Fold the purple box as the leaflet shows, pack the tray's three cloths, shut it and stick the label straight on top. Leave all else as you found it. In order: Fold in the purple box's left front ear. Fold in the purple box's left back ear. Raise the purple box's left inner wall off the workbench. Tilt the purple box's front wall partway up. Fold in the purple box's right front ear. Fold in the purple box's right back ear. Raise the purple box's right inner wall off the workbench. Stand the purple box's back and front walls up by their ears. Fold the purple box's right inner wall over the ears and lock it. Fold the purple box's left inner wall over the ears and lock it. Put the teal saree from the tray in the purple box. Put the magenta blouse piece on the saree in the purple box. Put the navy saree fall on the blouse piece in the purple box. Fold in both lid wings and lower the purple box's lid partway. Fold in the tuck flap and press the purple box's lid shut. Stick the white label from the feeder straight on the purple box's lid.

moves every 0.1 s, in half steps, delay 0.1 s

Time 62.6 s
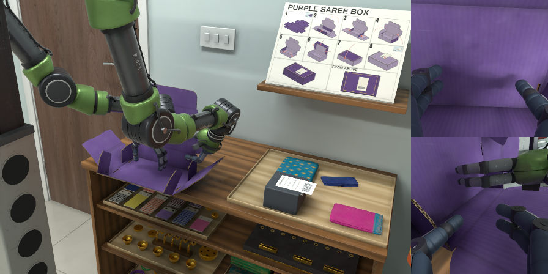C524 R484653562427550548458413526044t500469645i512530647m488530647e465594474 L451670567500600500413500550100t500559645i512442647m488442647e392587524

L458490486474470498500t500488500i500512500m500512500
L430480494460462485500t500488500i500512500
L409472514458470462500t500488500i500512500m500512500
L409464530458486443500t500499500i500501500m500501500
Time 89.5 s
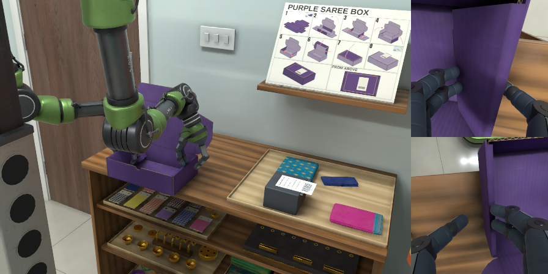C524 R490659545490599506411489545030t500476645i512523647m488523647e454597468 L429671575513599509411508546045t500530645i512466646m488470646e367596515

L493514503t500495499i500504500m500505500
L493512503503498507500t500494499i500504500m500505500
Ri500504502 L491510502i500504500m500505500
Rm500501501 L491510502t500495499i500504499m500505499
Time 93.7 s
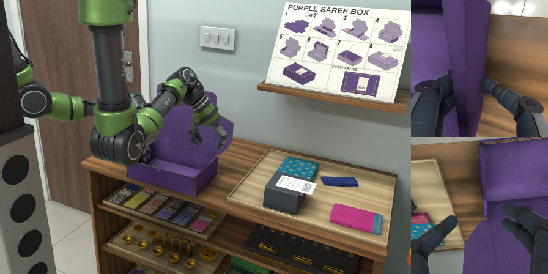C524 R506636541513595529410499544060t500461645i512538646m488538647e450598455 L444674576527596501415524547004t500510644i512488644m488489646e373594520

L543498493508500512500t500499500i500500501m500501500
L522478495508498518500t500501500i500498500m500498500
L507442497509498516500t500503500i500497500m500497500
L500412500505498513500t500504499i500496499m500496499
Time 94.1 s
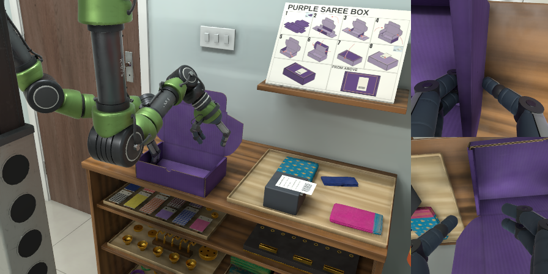C524 R508635541515594531410500544060t500461645i512538646m488538647e449598453 L451672575521598504414517548008t500512644i512486645m488487646e382591523

L491396502502498511500t500509500i500492500m500491500
L484412507493498513500t500510501i500492501
L475444513480500514500i500495502m500493501
L474476517476500513500i500497501
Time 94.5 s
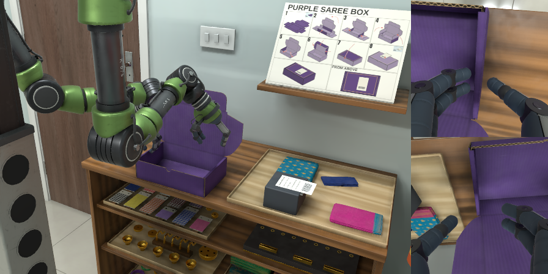C524 R508634540515594531410500544060t500461645i512538646m488538647e449598453 L450658575515599505412511547024t500521644i512479645m488479646e382591522

L481500512t500502501i500499501
L490512506
L494520501497500503500
L497522497
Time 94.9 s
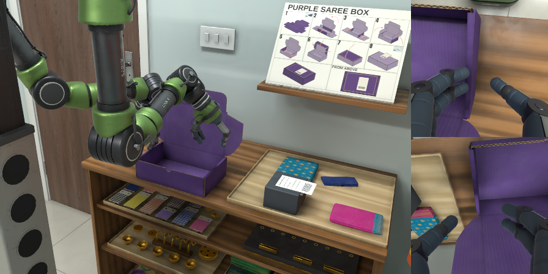C524 R508635541515594531410500544060t500461645i512538646m488538647e449598453 L447657577510599495412511546029t500524645i512477646m488478646e385589526

L498524498
L497526497500500500500i500499500
L496524499m500498501
L492506500i500498502
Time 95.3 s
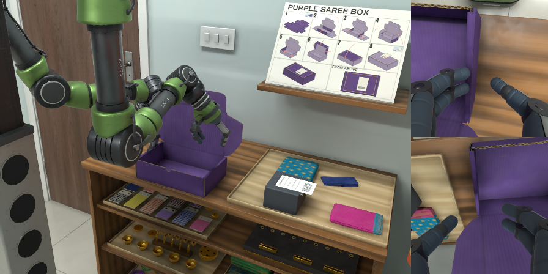C524 R507634540515594531410500544060t500461645i512538646m488538647e449598453 L448659577510599495412511546028t500524646i512479645m488479645e385589526

L487476501m500497502
L473458508i500497503
R498498500 L454448520i500499501m500499501
L426452528498500498500t500508500i500493500m500493500
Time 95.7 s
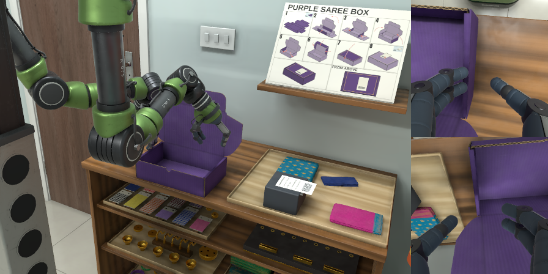C524 R508635541515594531410500544060t500461645i512538646m488538647e449598453 L445656578509599495412511546031t500524646i512476647m488476647e384590526

L397460530494500490500i500494499
L378466529492502482500
L370468530493502478500
L367468527493502476500
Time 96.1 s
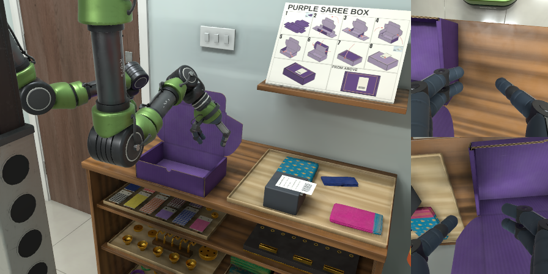C524 R508635540515594531410500544060t500461645i512538646m488538647e449598453 L430649583516598492413518546044t500531646i512470647m488470647e374593524

L365468524495502476500
L366468520495502476500
L364466518497502477500
L365466516499502477500
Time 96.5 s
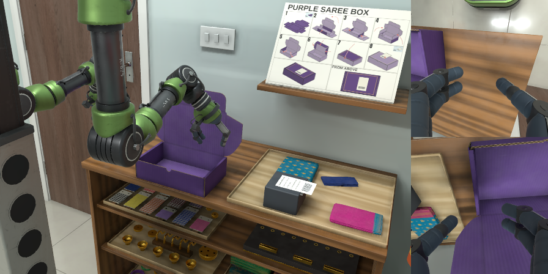C524 R507635541515594531410500544060t500461645i512538646m488538647e449598453 L409644588529595488417531546045t500532646i512470647m488469647e360597517

L365464514501502478500
L366464512503500478500
L368464513505500479500
L366464510507500479500
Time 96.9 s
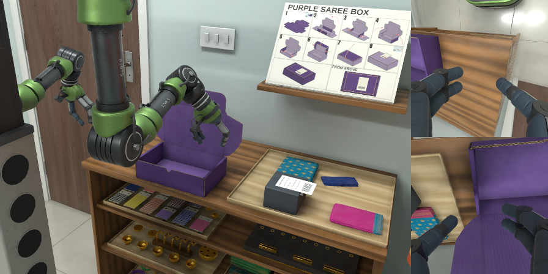C524 R507635541515594531410500544060t500461645i512538646m488538647e449598453 L388638591541590487422542547045t500532646i512470647m488469647e353598510

L367464508509500479500
L388470505508498483500
L428480502
hold
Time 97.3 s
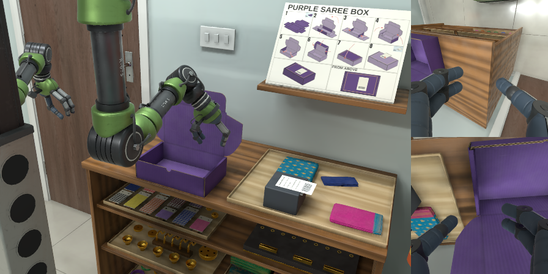C524 R507634541515594531410500544060t500461645i512538646m488538647e449598453 L368633593551585491427549548045t500532646i512470647m488469647e352598506

hold
hold
hold
hold
hold
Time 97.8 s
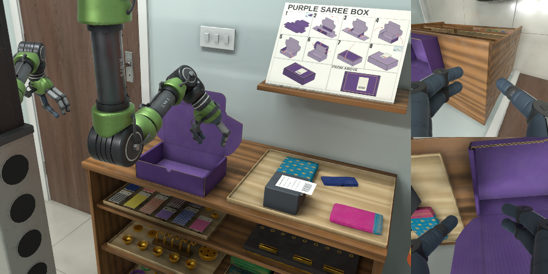C524 R507635541515594531410500544060t500461645i512538646m488538647e449598453 L366632593552585492427549548045t500532646i512470647m488469647e352598505

L498500498
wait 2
B501497500
B503488500
L501498496 B506476500
B509463500
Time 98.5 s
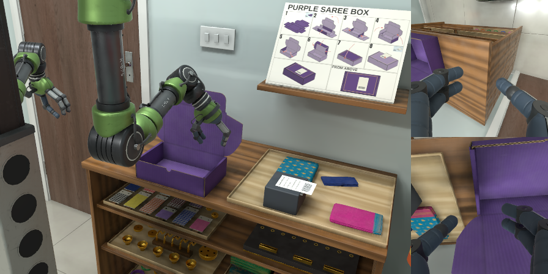C524 R508634540515594531410501544060t500461645i512538646m488538647e451598453 L367633593552585492427549548045t500532646i512470647m488469647e354598505

B511452500
B513444500
B514440500
B515439500
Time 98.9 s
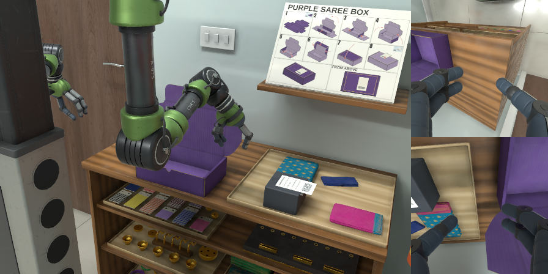C524 R529635535515594531410500544060t500461645i512538646m488538647e470598448 L387632587552585492427549548045t500532646i512470647m488469647e373598500

B514441500
B513446500
B511453499
B509463499
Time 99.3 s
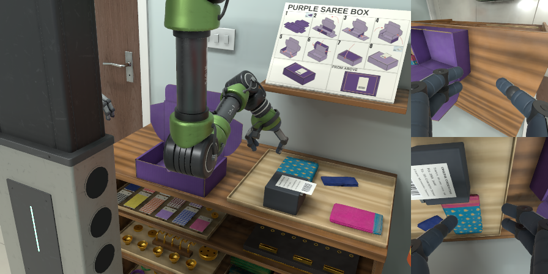C524 R554635529515594531410500544060t500461645i512538646m488538647e495598442 L412632581551585492427549548045t500532646i512470647m488469647e398598494

B506475500
B503489500
hold
hold
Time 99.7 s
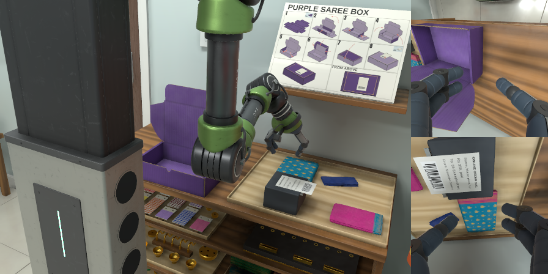C524 R566635526515594531410499544060t500461645i512538646m488538647e507598439 L425632578551586492427548548045t500532646i512470647m488469647e410598491

hold
hold
hold
hold
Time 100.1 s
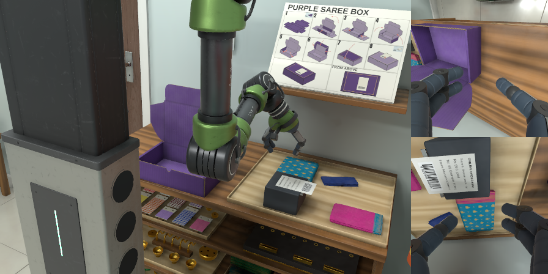C524 R564634526515594531410500544060t500461645i512538646m488538647e507598439 L423633579552585492427549548045t500532646i512470647m488469647e409598491

hold
hold
hold
R498502498 L498502498
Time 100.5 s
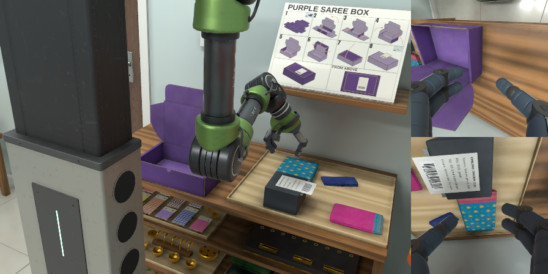C524 R565635526515594531410500544060t500461645i512538646m488538647e507598439 L424632578552585492427549548045t500532646i512470647m488469647e409598491

R500514498e500514502 L500514498e500514502
R500532498e500532502 L500532498e500532502
R500550498e500548500 L500550498e500548500
R500558500e500554500 L500558498e500554500
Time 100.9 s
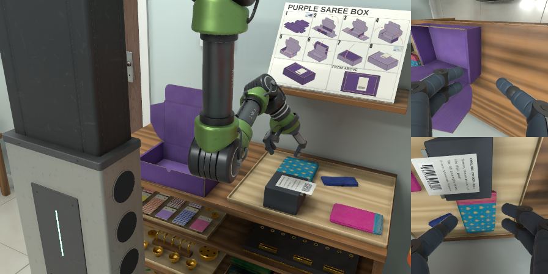C524 R565637526515594531410500544060t500461645i512538646m488538647e507599439 L423635578552585492427549548045t500532646i512470647m488469647e409599491

R500558500e500556500 L500558498e500556500
R498548498e502556502 L498548498e500556502
R498530498e502540502 L498530498e499540504
hold
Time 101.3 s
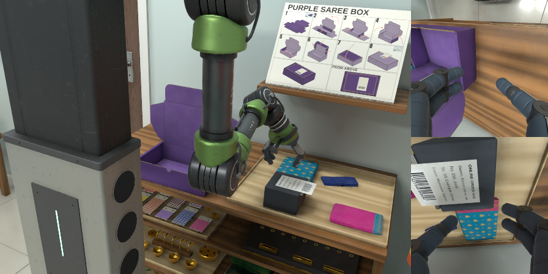C524 R565647526515594531410500544060t500461645i512538646m488538647e507610439 L423645578552585492427549548045t500532646i512470647m488469647e409610491

R500504498
hold
hold
Rt500497501i500503501m500503501
Rt500482501i500518501m500518501
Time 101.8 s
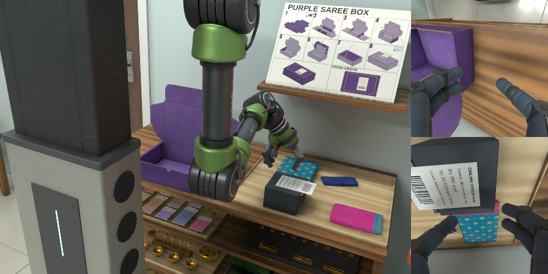C524 R565648526515594531410500544060t500461645i512538646m488538647e507611439 L423645578552585492427549548045t500532646i512470647m488469647e409611491

Rt500459495i500538496m500538496
Rt500449487i500553487m500552487
Rt500455482i500549481m500549481
Rt500473486
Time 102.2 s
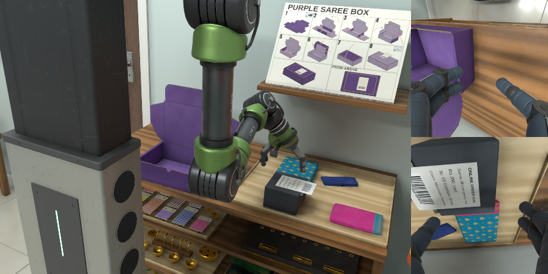C524 R565648526515594531410500544126t500427643i512570645m488570645e507611439 L423646578552585492427549548045t500532646i512470647m488469647e409611491

Rt500485490
Rm500505496
Rm500502498
R508506512t500510506i500492504m500492504
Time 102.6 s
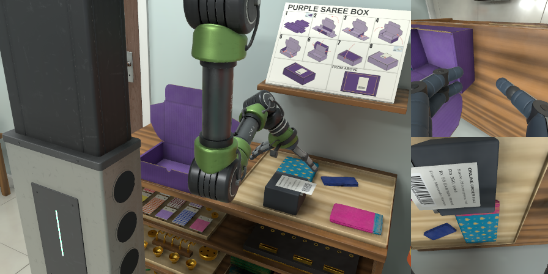C524 R565648526515594531410500544126t500398628i512601629m488601630e507611439 L423646578552585492427549548045t500532646i512470647m488469647e409611491

R525524543498500500500t500513509i500487508m500487508
R543540573t500513509i500488508
R552552594496500501500t500511508i500488508m500488508
R557556601t500505504i500493505m500493505
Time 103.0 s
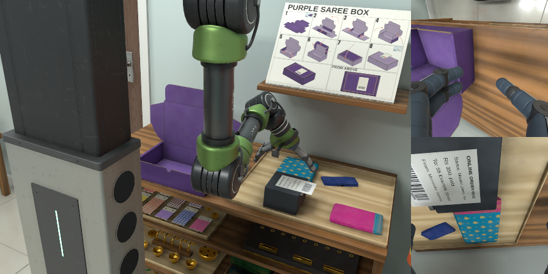C524 R568651531515594530410501544126t500409635i512591636m488592635e509611444 L423646578552585492427549548045t500532646i512470647m488469647e409611491

R558554604495500503500t500504503i500494504m500494504
R559552602t500505502i500495502m500495502
R559552602495500503500t500502501i500498501m500498501
R550544587t500506503i500495502m500495502
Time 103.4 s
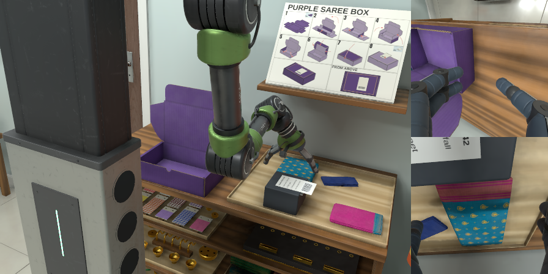C524 R578660548514595527410500544126t500415640i512584641m488584641e518608462 L423646578552585492427549548045t500532646i512470647m488469647e409611491

R532528557t500510505i500492504m500492504
Rt500516506i500488505m500488505
Rt500496498i500503499m500503499
R500498500
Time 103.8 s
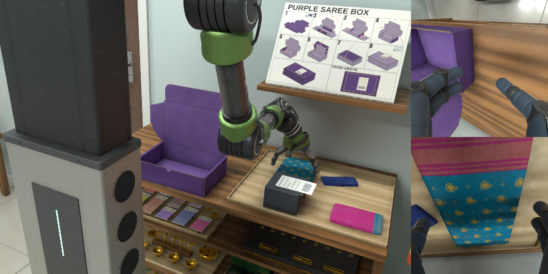C524 R584666559513596526410500544126t500425644i512576644m488576644e524602475 L423646579552585492427549548045t500532646i512470647m488469647e409611491

Rt500488495
hold
R502502500
R506512510495500503500
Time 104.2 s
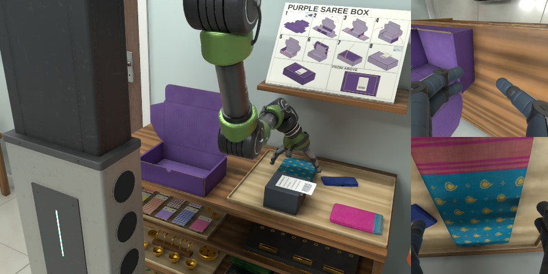C524 R584666559513596526410500544126t500417640i512582642m488582642e524602475 L423646578552585492427549548045t500532646i512470647m488469647e409611491

R512526521490502506500
R512536521488502508500
R507538514488502506500
R503528505
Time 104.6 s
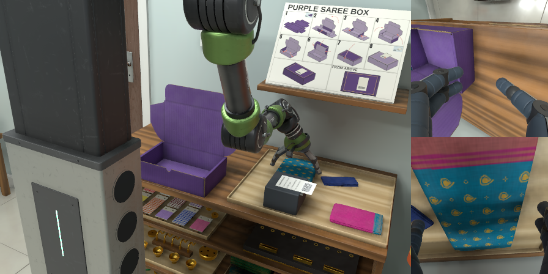C524 R586669562511597522410500544126t500416640i512582642m488583641e527599481 L423646578552585492427549548045t500532646i512470647m488469647e409611491

hold
hold
Rt500503502i500497502m500497502
Rt500511505i500489505m500489505
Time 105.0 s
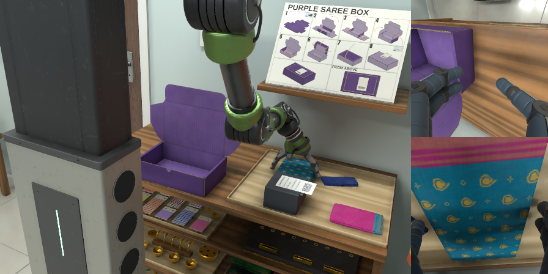C524 R586673563509598519411500545126t500416640i512582642m488583641e529597484 L423646578552585492427549548045t500532646i512470647m488469647e409611491

Rt500511505i500488505m500488505
Rt500510504i500489504m500489504
Ri500492501m500492501
Rt500502501i500494500m500494500
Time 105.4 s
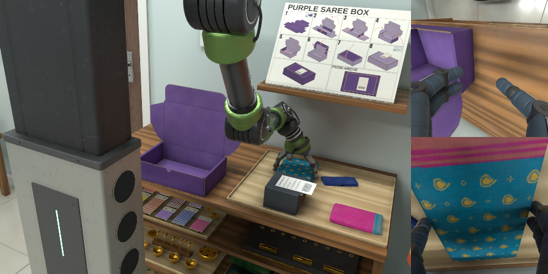C524 R586673563510598519411500545126t500425644i512572646m488572646e529597484 L423646578552585492427549548045t500532646i512470647m488469647e409611491

Rt500507502i500496501m500496501
Rt500520505i500488504m500488504
Rt500533506i500479505m500479505
Rt500535506i500474505m500474505
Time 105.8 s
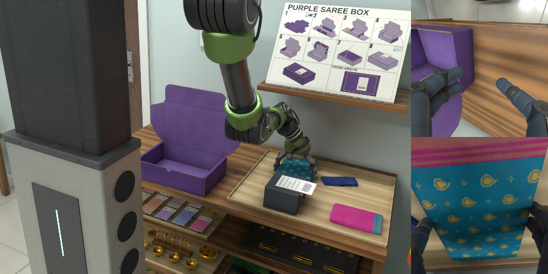C524 R586673563510598519411500545125t500427645i512570646m488570646e529597484 L423646578552585492427549548045t500532646i512470647m488469647e409611491

Rt500535505i500472505m500472505
Ri500471505
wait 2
R499486496
R495472493504500499500
R493454486511500496500
R490438481518496492500
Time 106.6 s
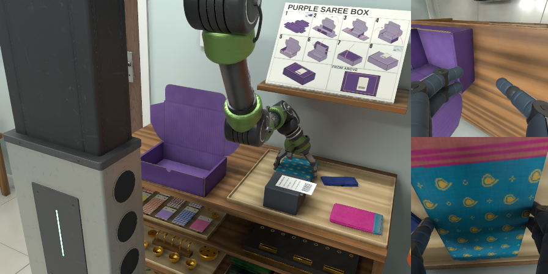C524 R586671562510597520411500545124t500429645i512570646m488570646e528597484 L423646578552585492427549548045t500532646i512470647m488469647e409611491

R497420495525484489500
R505404513528470486500
R496388509523462489500
R478378491516460491500
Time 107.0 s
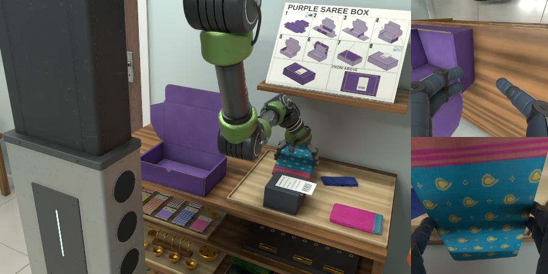C524 R586659563513593533407500536124t500429645i512570646m488570646e524603474 L423646578552585492427549548045t500532646i512470647m488469647e409611491

R455378463506464501500
R440382441496468507500
R432388429486470515500
R433390425479470518500
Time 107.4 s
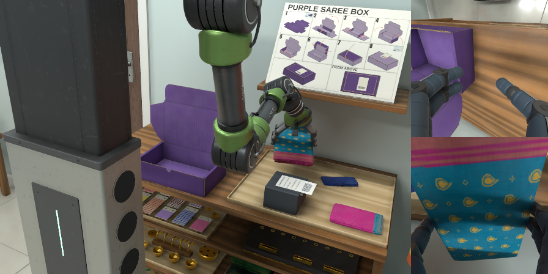C524 R579640558506592538401499517124t500429645i512570646m488570646e520607465 L423646578552585492427549548045t500532646i512470647m488469647e409611491

R448382439473466520500
R461376454471460518500
R459382474479452512500
R442402483489446504500
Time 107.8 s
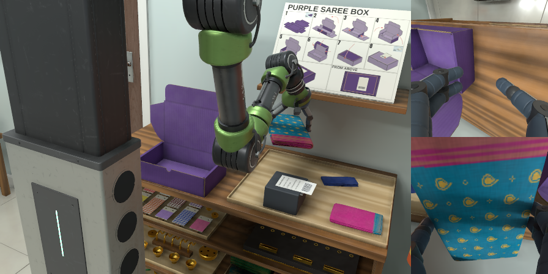C524 R570621548491596525400491498124t500429645i512570646m488570646e521606465 L423646578552585492427549548045t500532646i512470647m488469647e409611491

R413430478500442498500t500533505m500471505
R386456468507442495500 L498498498
R369476455509444496500
R364488448509446496500
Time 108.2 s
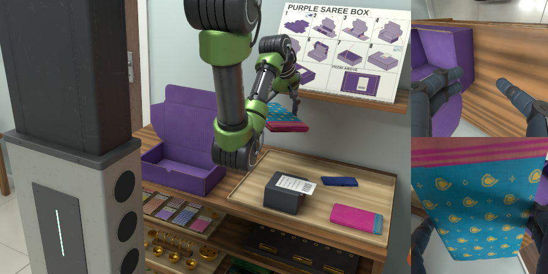C524 R556611545485597521406492468124t500429645i512570646m488570646e520606466 L423646578552585492427549548045t500532646i512470647m488469647e409611491

R363496446509446498500
R363502446509448498500
R361512454508448500500
R361522464506450499500
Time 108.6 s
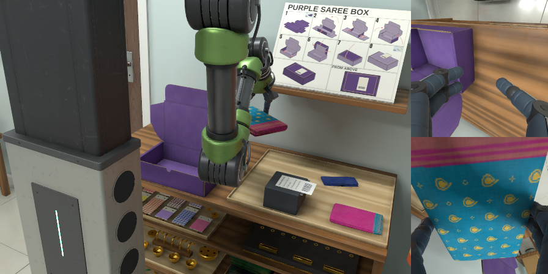C524 R534610537481596520419497441124t500429645i512570646m488570646e511610453 L423646578552585492427549548045t500532646i512470647m488469647e409611491

R364540485502452500500
R371556507500458500500
R382574530498464498500
R394586550497472497500
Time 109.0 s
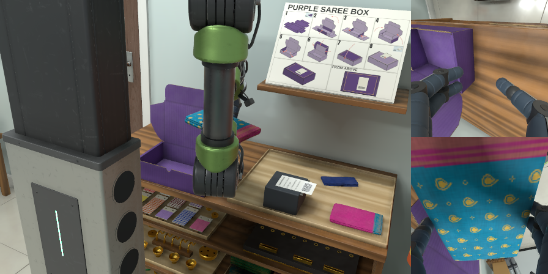C524 R512617535477596516437498423124t500429645i512570646m488570646e507611442 L423646578552585492427549548045t500532646i512470647m488469647e409611491

R402594562497478495500
R409596567497484495500
R410598570497486493500
R411600568498486491500
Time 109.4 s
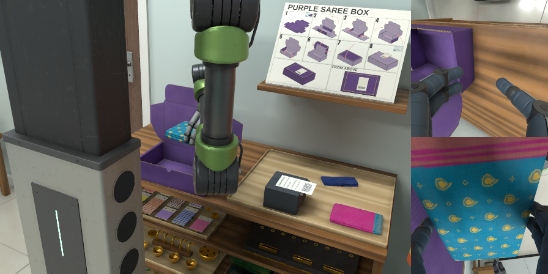C524 R497631545479597511447498415124t500429645i512570646m488570646e507611444 L423646579552585492427549548045t500532646i512470647m488469647e409611491

R409600565498486491500
R413596558498486489500t500532505i500470505
R435570541
hold
